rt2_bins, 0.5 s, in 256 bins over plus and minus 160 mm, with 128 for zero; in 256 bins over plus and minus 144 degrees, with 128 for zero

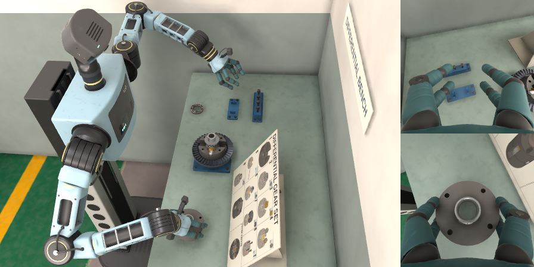R 348 -246 58, 18 47 -87, 94 -35 0, 98, tips 20 -56 132, 19 58 132, -19 58 133, -19 -55 133. L 469 340 206, 69 -18 -70, -26 -97 0, 50, tips 19 33 131, 19 -33 131, -19 -33 131, -19 33 131. Base. Camera 576 -836 1223, -16 64 -75, 99 14 -8

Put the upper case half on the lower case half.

0 140 213 196 128 128 132 65 128 128 128 129 128 128 129 127 127 129 128 128 128 128 128 128 128 128 141 128 128 128 128 128 128 128 128 128 128 128 128 128 128 128
